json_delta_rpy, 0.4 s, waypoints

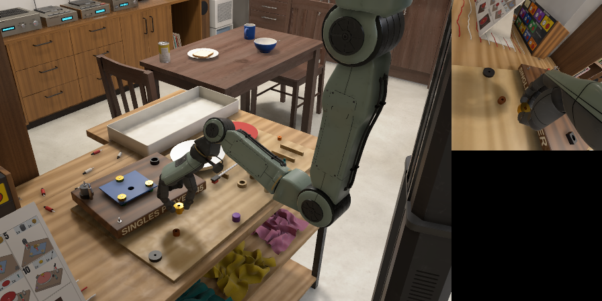R 517 -78 76, 0 0 -100, 91 41 0, 20, tips 20 36 149, 31 75 150, 8 75 150, -13 48 73. Base. Camera 56 831 869, 28 -81 -52, -94 -33 0

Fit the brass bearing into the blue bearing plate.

{"arm": {"position": {"x": 84.4, "y": -12.2, "z": 44.5}, "rotation": {"roll": 0.1, "pitch": -0.2, "yaw": -0.1}, "grip": 0.04, "thumb": {"thumb_x": 0.9, "thumb_y": 18.0, "thumb_z": -6.0}, "index": {"index_x": -2.0, "index_y": -8.6, "index_z": -3.0}, "middle": {"middle_x": -0.4, "middle_y": -8.5, "middle_z": -3.5}, "ring": {"ring_x": 0.0, "ring_y": 1.6, "ring_z": -4.9}}}
